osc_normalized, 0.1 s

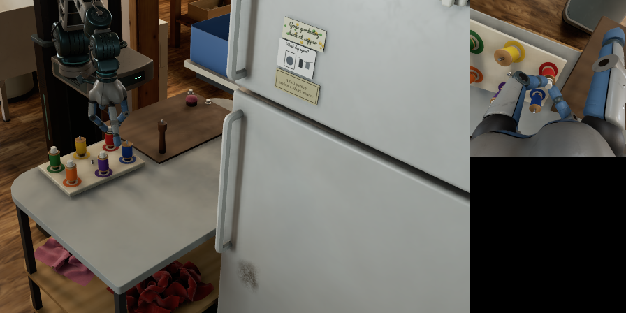R 493 -249 92, 1 0 -100, 40 92 0, 8, tips 0 -13 156, 118 0 144, 0 14 157, -118 0 143. Camera 1808 -1103 988, -57 62 -54, 70 71 7

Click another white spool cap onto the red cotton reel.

[0.005, -0.002, -0.014, 0.000, 0.000, 0.000, 1.00, 0.000, 0.000, 0.000, -0.015, 0.000, 0.006, 0.000, 0.000, 0.000, 0.012, 0.000, 0.011]
